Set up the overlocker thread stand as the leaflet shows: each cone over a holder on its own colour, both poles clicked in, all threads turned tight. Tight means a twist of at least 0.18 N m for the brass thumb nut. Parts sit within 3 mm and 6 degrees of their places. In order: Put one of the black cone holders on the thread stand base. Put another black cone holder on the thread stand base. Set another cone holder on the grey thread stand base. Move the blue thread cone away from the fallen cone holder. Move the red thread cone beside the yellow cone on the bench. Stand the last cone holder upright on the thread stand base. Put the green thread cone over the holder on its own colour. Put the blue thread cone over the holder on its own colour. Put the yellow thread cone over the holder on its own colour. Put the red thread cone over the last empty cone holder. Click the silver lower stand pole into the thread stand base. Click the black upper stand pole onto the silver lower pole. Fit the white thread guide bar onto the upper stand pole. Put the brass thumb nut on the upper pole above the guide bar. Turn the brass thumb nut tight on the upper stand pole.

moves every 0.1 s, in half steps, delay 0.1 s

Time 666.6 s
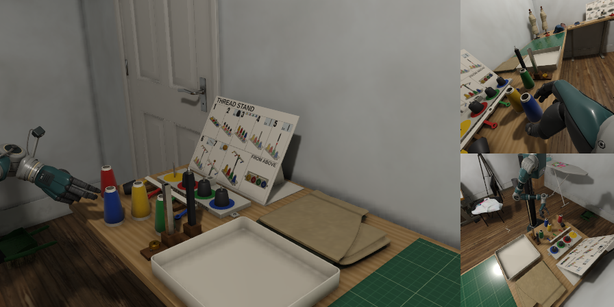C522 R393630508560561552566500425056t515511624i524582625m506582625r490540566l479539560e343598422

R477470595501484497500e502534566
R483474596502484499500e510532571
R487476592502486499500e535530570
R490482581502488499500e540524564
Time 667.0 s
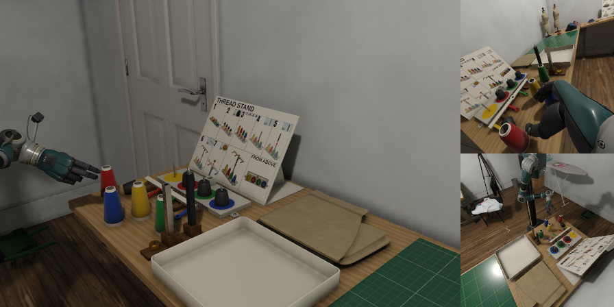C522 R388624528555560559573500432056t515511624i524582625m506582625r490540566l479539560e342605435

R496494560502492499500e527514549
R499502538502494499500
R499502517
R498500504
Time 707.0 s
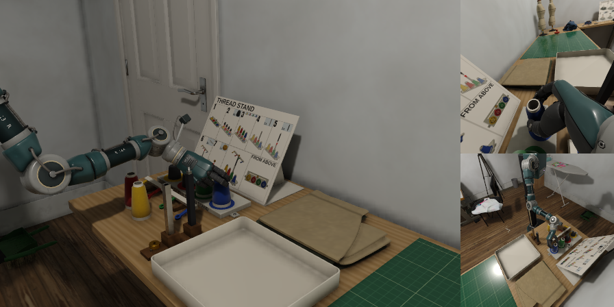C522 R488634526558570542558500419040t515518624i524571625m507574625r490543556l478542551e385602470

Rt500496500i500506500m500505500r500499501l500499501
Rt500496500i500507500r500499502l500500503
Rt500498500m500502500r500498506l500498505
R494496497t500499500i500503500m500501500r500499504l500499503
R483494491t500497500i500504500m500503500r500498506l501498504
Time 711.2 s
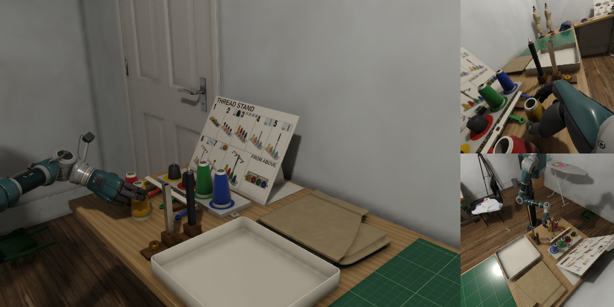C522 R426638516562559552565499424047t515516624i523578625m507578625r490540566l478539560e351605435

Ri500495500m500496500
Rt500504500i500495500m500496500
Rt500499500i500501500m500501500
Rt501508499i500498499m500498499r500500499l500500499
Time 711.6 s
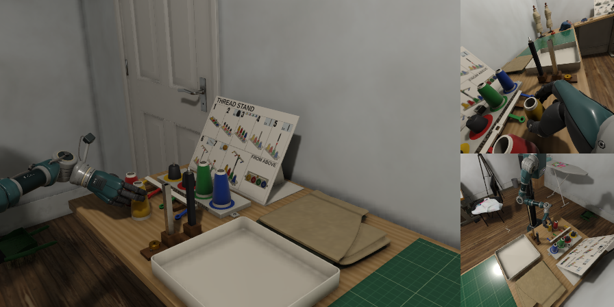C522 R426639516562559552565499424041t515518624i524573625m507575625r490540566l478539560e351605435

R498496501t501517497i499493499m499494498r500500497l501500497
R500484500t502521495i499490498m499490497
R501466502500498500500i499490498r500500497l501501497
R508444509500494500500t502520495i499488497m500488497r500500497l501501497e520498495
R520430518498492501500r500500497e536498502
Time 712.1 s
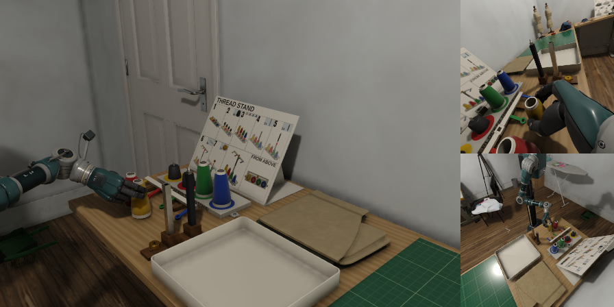C522 R426635516561559552565500424037t515522624i524572625m506575625r490540563l479539557e351605435

R539432535498490501500r500500497l500500498e552502521
R554444552498488501500i499489498r500500497l500500498e562504538
R565460566498486501500e569504550
R567472574498486501500r500501498l500501498e570502559
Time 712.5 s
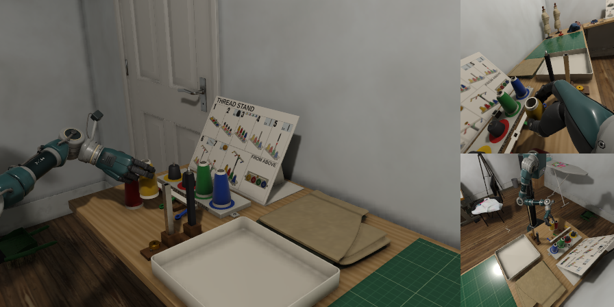C522 R434623524557560556571500429037t515521624i524572625m506574625r490540559l479540553e361605439

R560478581498486501500e565500566
R547478588498488501500e559498572
R529480597499486503500r499501499l500501499e548496576
R512480600499486503500e535496579
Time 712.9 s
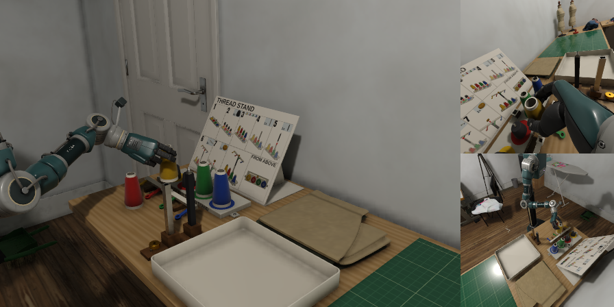C522 R447618541550562560577499437037t515521624i524572625m506574625r491541557l479541552e374606453

R495480601498486501500e524496579
R482484599498486501500r500501499e515494577
R478490592500488500500e508492569
R481494578500490500500
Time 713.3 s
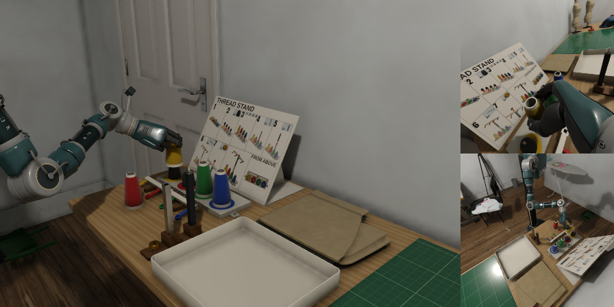C522 R447615563543563564583500445037t515521624i524572625m506574625r490542556l478541551e380605471

R486502555500492500500
R489510532
R494508513
hold
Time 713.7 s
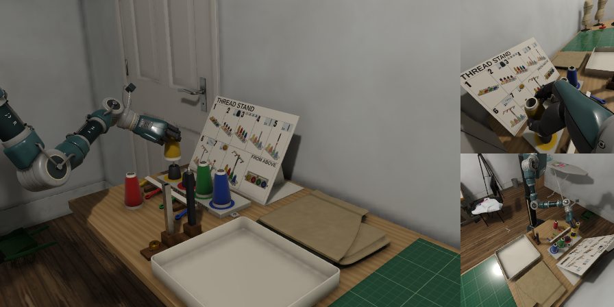C522 R444616576539564567586500449037t515521624i524571625m506574625r490542556l478541551e380604480

hold
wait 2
R496498498
R495496496
hold
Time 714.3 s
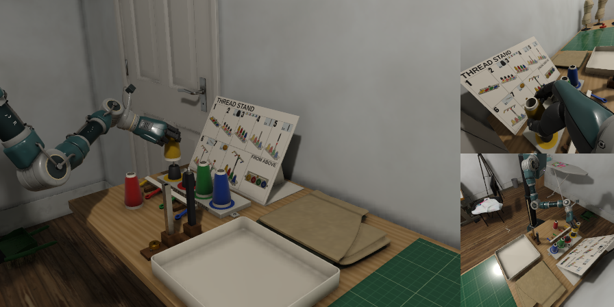C522 R444616577539563567586500449037t515521624i524571625m506574625r490542556l478541551e379604481

hold
hold
R498500504503500501500
R500502507504500500500
R499502505
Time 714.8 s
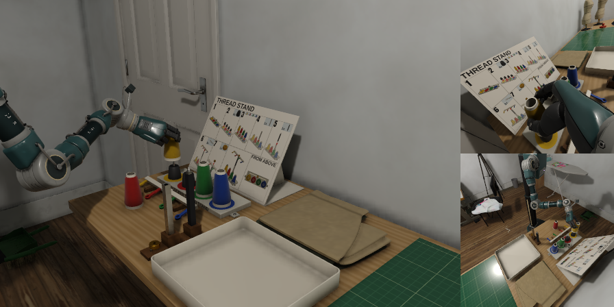C522 R444616577539563567586500449037t515521624i524571625m506574625r490542556l478541551e379604481

R498504501
R497516499
R497532499
R497550499
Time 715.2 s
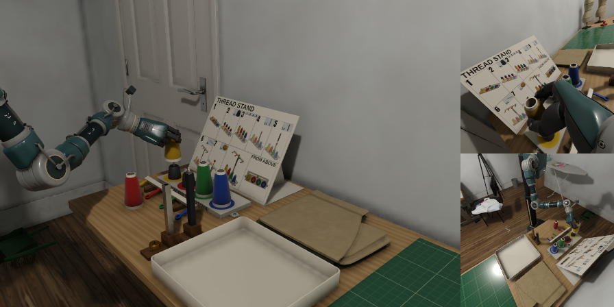C522 R444618578539562568586501449037t515521624i524571625m506574625r490542556l478541551e379604481

R497564499e494504494
R495562499e497502495
R497550499
R497532499
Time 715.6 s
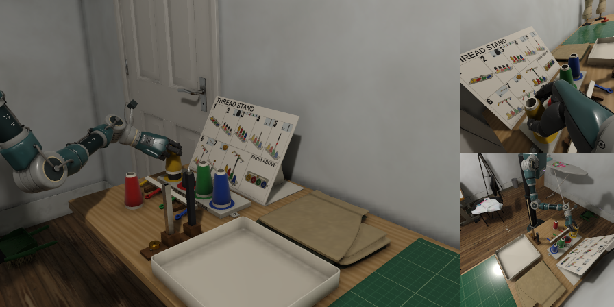C522 R444630577539562568586501449037t515521624i524571625m506574625r490542556l478541551e377605480

R497516499t501515497i499492498m500492498r500501500
R497504499500498500500t500505499i499497499m500497499r500501500
Rt500499500i500501500m500501500r500499500
Rt500499500i500502500r500499500
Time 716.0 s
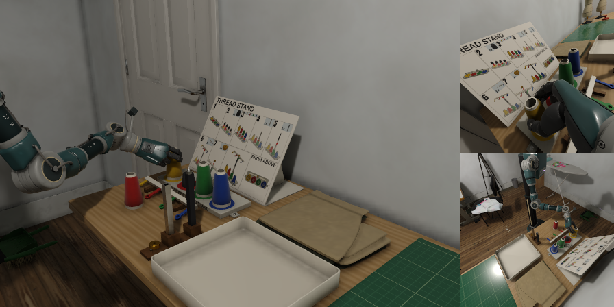C522 R444635578539562568586501450038t515520624i524572625m507574625r490543556l478542551e376605480

Rt500499500i500502500m500502500
R497498499t500499500i500502500m500503500
Rt500496500i500506500m500505500r500500501l500499501
Rt500496500r500498503l501497503
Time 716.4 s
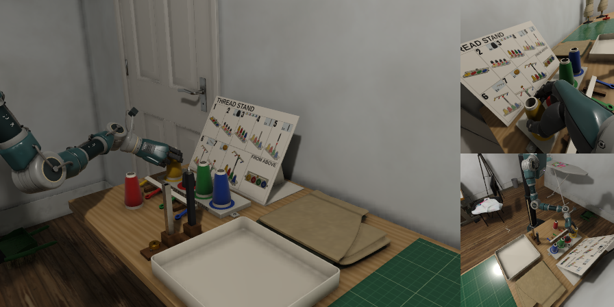C522 R444635578539562568587501450042t515518624i524574625m507576625r490542556l478541551e377605480

Rm500501500r500499506l500498505
R496496498t500498500i500502500m500501500r500499504
R492488491t500497500i500503500m500502500r500500503l500500502
R489476481r500500502l501500502
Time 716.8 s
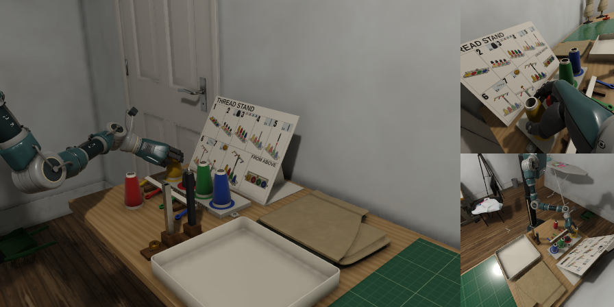C522 R444635577539562568587501450050t515514624i524579625m507580625r490540561l478539555e376605480

R477462465501504497500r500500502
R466454450501510497500r500500502
R453454437502514499500r500500502l500500502e476512456
R447460427502516499500r500500502
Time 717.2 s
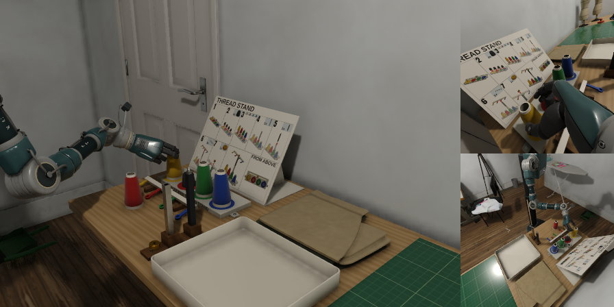C522 R440628571541562567585500447055t515512624i524582625m507582625r490540564l479539557e374607474

R443470422501516497500r500500502l500500502
R440478422501516497500e455510448
R439488420501518497500e453506444
R438496418502518499500e450504443
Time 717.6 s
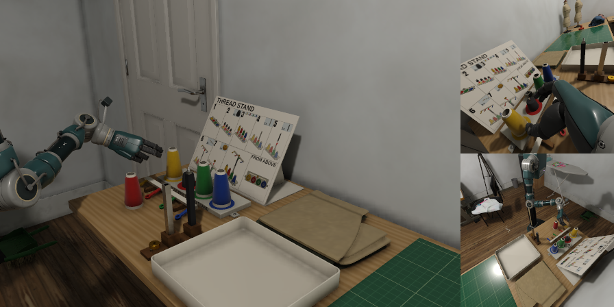C522 R429621554549561562578500438055t515512624i524582625m507582625r490540566l479539559e366609463

R436500419502518499500e453500440
R437502421501516497500e468494438
R444506429501516497500e483490440
R454508439502514499500e483490452
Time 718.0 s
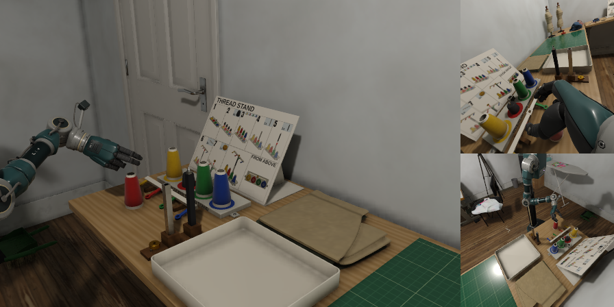C522 R416620537557560556570500429055t515512624i524582625m507582625r490540566l479539560e357609450

R468510458502508499500
R481512476
R490510492499502498500
R496504498
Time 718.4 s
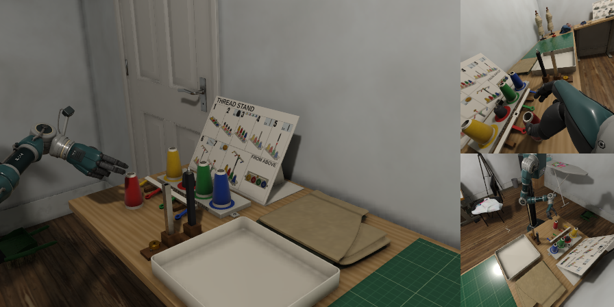C522 R410622527561558553565500424055t515512624i524582625m507582625r490540566l479539560e353607441

hold
hold
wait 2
R499500503
hold
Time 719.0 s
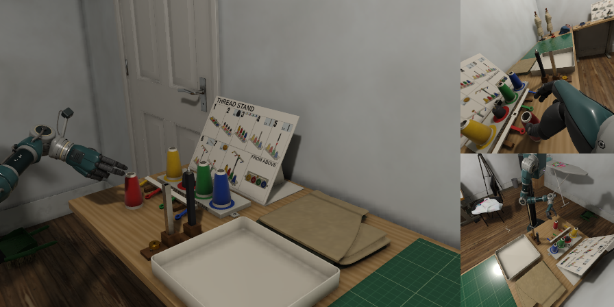C522 R410622526562558552565499424055t515512624i524582625m507582625r490540566l479539560e353607441

hold
hold
R503512505
R509528511
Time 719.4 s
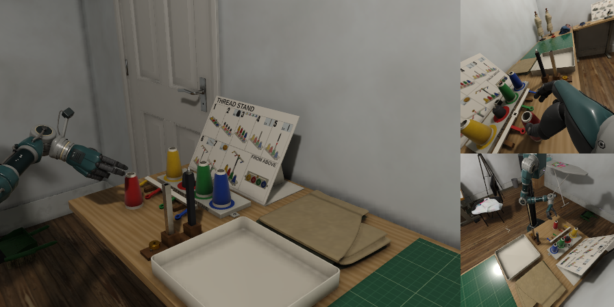C522 R410623527562558552565499424055t515512624i524582625m507582625r490540566l479539560e353607442

R516544519
R520552523
R520550523501500502500e516504519
R517542518t500503500i500497500m500498500
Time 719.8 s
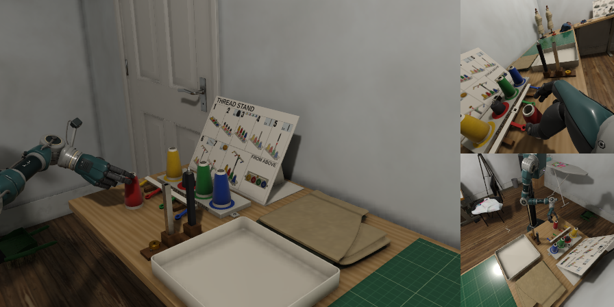C522 R414633531562558552565499424055t515512624i524582625m507582625r490540566l479539560e354608445

R512530512t500505500i500495500m500496500
R506520506t500505500i500495500
R502508503t500504500i500495500m500496500
Rt500504500i500496500m500496500
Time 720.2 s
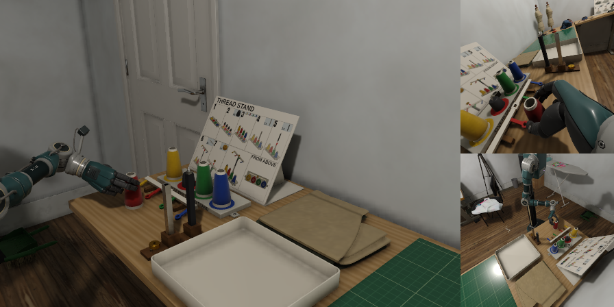C522 R416639533562558552565500424047t515516624i524577625m507578625r490540566l479539560e356609448

Rt500504500i500496500m500496500
Rt500504500i500496500m500496500
Rt500499500i500496500m500501500
R497500499t500503500i499499500m500499500
R497498499t500512498i499496499m499495499r500500498l500500498
R497484499t501521496i499492499m499491498r500500497l501500497
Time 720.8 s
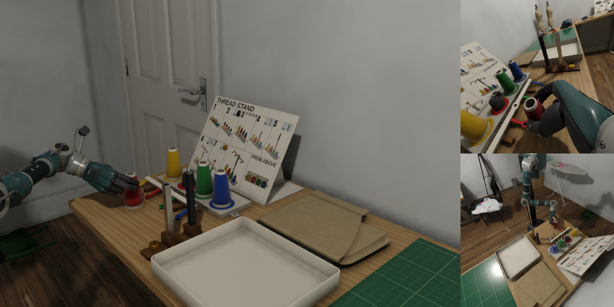C522 R417639533562559553565500424041t515518624i524572625m507575625r490540566l479539560e356609448

R501466502t501521495i499491498m499491498
R515444510t502521495i499489498m500489497r500500497l501501497
R530428519498498501500t502521495i499488498m500488497r500500497e531500521
R551428530497498502500l500500498e548500539
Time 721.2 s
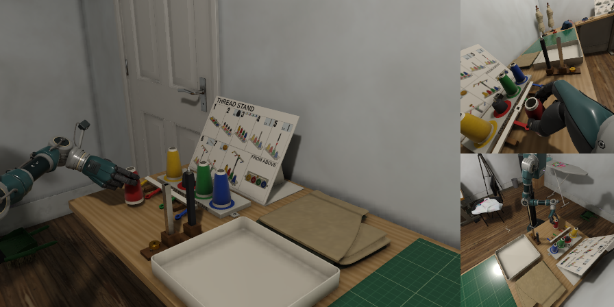C522 R418632534562559553565500424037t515522624i524572625m506574625r490540563l479539556e356609449

R568438541497498502500r500500497l500500498e555498554
R581452550498498501500e557496561
R585462554498498501500r500501497l500501498e559490565
R587470553498498501500e558486566
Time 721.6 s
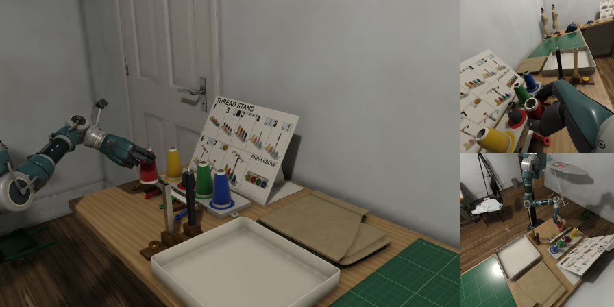C522 R432620543560561552566500425036t515521624i524571626m506574625r491540559l479540554e367609460

R586474551499498503500e556480562
R580482548499498503500r499501498l500501499
R569488543
R548498530498498501500
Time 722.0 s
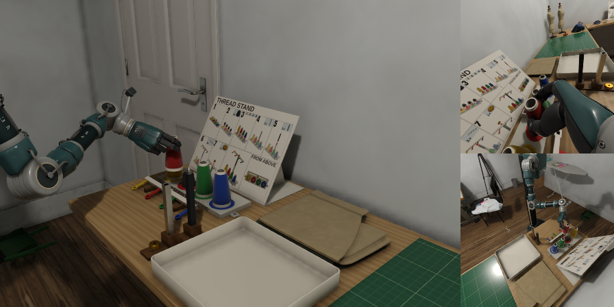C522 R450615555558563552567500426036t515521624i524571626m506573625r490541557l479541552e378605474

R529504518
R511504507r500502499l500501499
hold
hold
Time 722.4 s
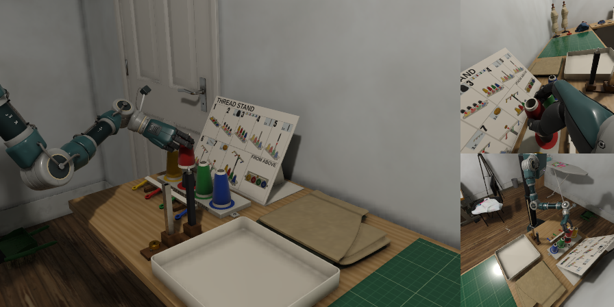C522 R458616560557563552568500426036t515521624i524571626m506573625r490542556l478542551e382603479

hold
hold
R497500502505500497500
R496502505507500496500
R497504502505500497500
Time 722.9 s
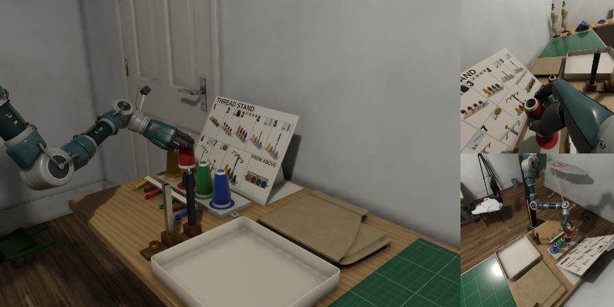C522 R458616560558562553568500426036t515521624i524571626m506573625r490543555l478542551e382603479

R497506499
R497518499
R497532499
R497548499e498502497
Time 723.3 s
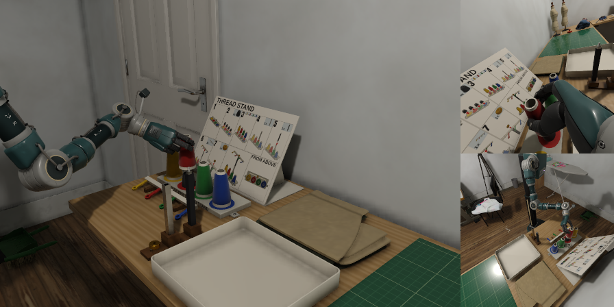C522 R458618561558560555568501426036t515521624i524571626m506573625r490543555l478542551e381603479

R497560499e498502497
R497558499
R496548500
R496532500
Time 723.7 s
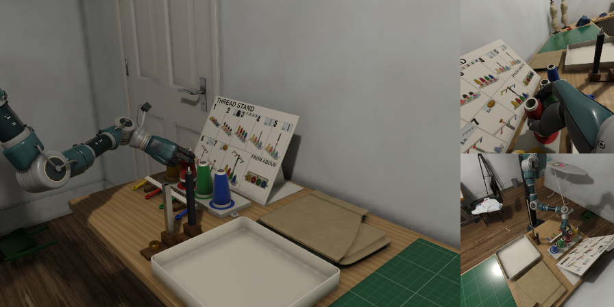C522 R458630560559560554568501426036t515521624i524571626m506573625r490543555l478542551e380604478

R497518499t502516496i499492498m500492498
Rt501506499i500497499m500497499
R499500498500498500500t500499500i500501500m500501500
Ri500502500
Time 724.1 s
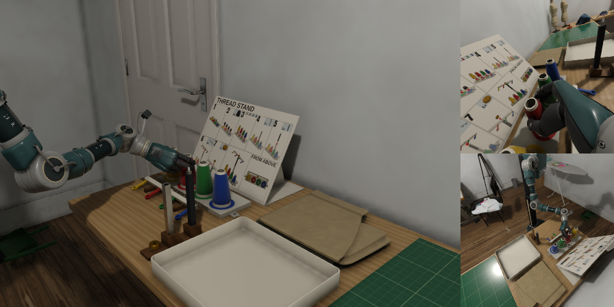C522 R458635561559560555568501426037t515520624i524571625m507574625r490543555l478542551e379604479

Rt499499500i500502500m500502500
Rt499498500i500502500m500503500
Rt499496500i500506500m500505500r500499501l500499501
Rt500496500i499505500r500499502l501497503
